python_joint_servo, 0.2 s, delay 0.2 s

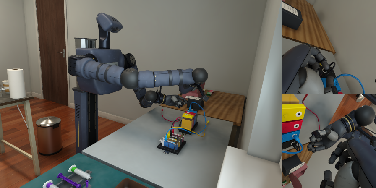R joints 84 2 -71 38 -47 94 -13, 590 115 239, 2 97 -23, -85 -10 -51, 6, tips 18 32 107, 18 63 108, 6 44 75, -10 40 66, -21 39 59. L joints 23 13 -47 113 -53 -99 146, 567 155 140, 97 -1 -25, -1 -100 0, 7, tips 18 -32 106, 18 -64 108, 7 -44 74, -10 -41 66, -21 -39 60. Torso joints 604. Base. Camera 858 -922 469, -48 84 -25, 86 51 6
right.servo_j([1.475, 0.036, -1.245, 0.662, -0.823, 1.638, -0.219])
right.gripper.move(0.006)
right.move_thumb(0.018, 0.032, 0.107)
right.move_index(0.018, 0.063, 0.108)
right.move_middle(0.006, 0.044, 0.075)
right.move_ring(-0.010, 0.040, 0.066)
right.move_little(-0.021, 0.039, 0.059)
left.servo_j([0.403, 0.233, -0.829, 1.969, -0.920, -1.722, 2.540])
left.gripper.move(0.007)
left.move_thumb(0.018, -0.032, 0.106)
left.move_index(0.018, -0.064, 0.108)
left.move_middle(0.007, -0.044, 0.074)
left.move_ring(-0.010, -0.041, 0.066)
left.move_little(-0.021, -0.039, 0.060)
torso.move(0.604)
base.move(0.000, 0.000, 0.000)

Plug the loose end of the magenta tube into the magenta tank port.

right.servo_j([1.474, 0.036, -1.245, 0.663, -0.823, 1.637, -0.219])
right.gripper.move(0.007)
left.servo_j([0.311, 0.313, -0.674, 2.264, -0.716, -1.767, 1.928])
left.gripper.move(0.006)
left.move_index(0.017, -0.062, 0.108)
left.move_middle(0.007, -0.044, 0.073)
left.move_little(-0.020, -0.039, 0.060)
